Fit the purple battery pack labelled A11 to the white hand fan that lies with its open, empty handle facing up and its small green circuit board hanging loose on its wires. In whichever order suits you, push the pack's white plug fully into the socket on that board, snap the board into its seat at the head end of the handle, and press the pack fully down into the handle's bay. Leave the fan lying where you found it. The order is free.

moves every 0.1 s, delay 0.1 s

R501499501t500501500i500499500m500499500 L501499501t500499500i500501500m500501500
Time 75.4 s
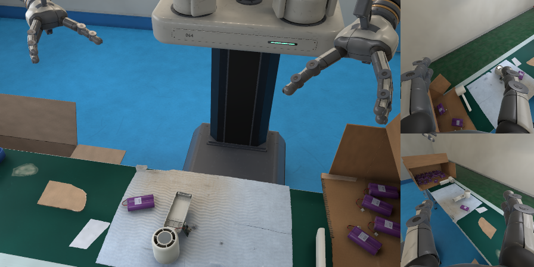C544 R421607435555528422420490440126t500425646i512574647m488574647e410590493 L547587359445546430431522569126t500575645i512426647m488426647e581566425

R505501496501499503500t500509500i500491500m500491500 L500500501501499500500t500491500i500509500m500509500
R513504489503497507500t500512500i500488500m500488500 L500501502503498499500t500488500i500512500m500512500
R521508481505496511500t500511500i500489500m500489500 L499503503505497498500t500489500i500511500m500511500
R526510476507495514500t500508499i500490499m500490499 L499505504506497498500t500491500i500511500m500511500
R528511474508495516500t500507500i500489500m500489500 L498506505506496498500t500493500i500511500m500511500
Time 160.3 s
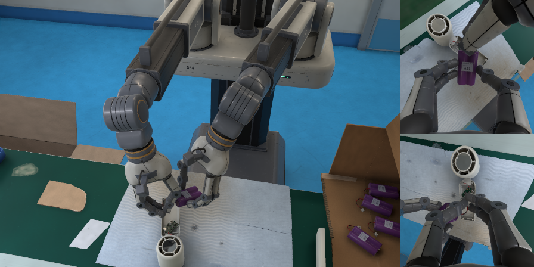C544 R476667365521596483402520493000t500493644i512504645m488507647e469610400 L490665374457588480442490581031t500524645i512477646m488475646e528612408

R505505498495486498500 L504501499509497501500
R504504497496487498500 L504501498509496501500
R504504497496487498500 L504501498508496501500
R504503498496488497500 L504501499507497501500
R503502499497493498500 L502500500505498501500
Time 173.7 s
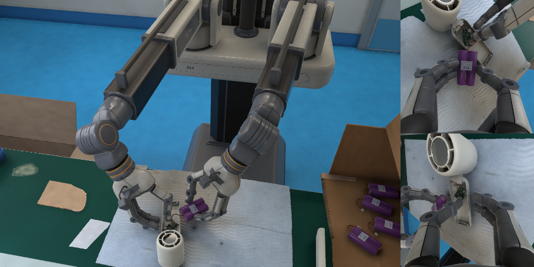C544 R473681368547585477412546489015t500484645i512515647m488516647e453627406 L494679375447584488443475578030t500523645i512477646m488475646e536626405

L500500501
R501499500
hold
hold
hold
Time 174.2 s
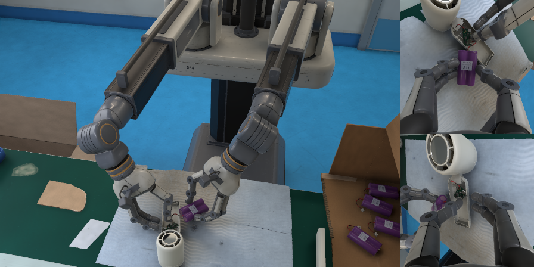C544 R473682368547585475412546488015t500484645i512515647m488516647e453628407 L494680375447584486443477579030t500523645i512477646m488475646e536627407

hold
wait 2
R500500501 L501500500
R500501500 L501501500
R501502499 L501501500
R501503499 L500500500
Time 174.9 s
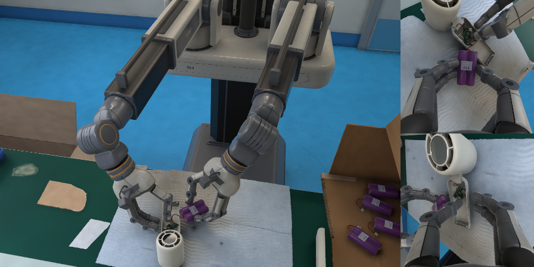C544 R473682368547584475412546488015t500483646i512515647m488516647e453628407 L494680375447584486443477579030t500523645i512477646m488475646e536628406

R501503499 L500500500
R501504499
R501505499
R501506498
R502507498
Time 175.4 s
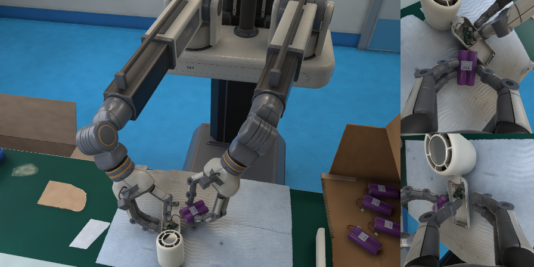C544 R473683368548584475412546488017t500482646i512515647m488516647e452629406 L494681375447584486443477579030t500523645i512477646m488475646e536628406

R502507498t500502500
R502507498500501501500t500503500
hold
hold
Rt500504500
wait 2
Rt500505500
L500499499
L500500498
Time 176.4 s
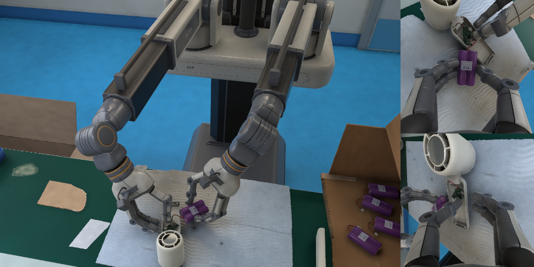C544 R473683367549584475413547488017t500482646i512515647m488516647e452630406 L494681375447584486443477579030t500523645i512477646m488475646e536628406

hold
Rt500505499
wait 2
R502504500t500505499 L500498500
R502501501 L500497501
R502499501501500502500t500505499 L500497501501500500500
